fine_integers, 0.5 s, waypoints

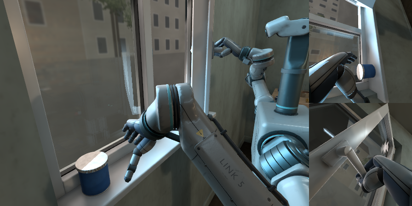R 347 -172 429, 93 -14 -34, 34 -3 94, 0, tips 15 46 118, 22 52 120, 4 43 120, -12 53 118, -29 50 106. L 432 403 186, 48 28 -83, -50 87 0, 93, tips 12 27 114, 21 -120 108, 4 -122 112, -12 -122 109, -29 -116 87. Camera 197 709 448, 44 -85 -29, -89 -45 -4
34717,-17157,42891,15317,13405,9219,0,1543,4594,11811,2179,5198,12029,392,4252,12028,-1248,5271,11804,-2922,5012,10614,43185,40297,18575,-6628,24723,2073,9310,1219,2680,11395,2094,-11973,10791,393,-12209,11171,-1237,-12228,10855,-2920,-11604,8670

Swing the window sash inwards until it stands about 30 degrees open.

34312,-17134,43046,15362,13423,9194,1878,1532,2309,12049,2224,6842,12324,143,6926,12193,-1252,7127,11927,-2886,6879,10734,43128,40305,18585,-6618,24721,2066,9310,1514,2741,11301,2087,-12056,10726,386,-12211,11165,-1231,-12232,10850,-2919,-11596,8642
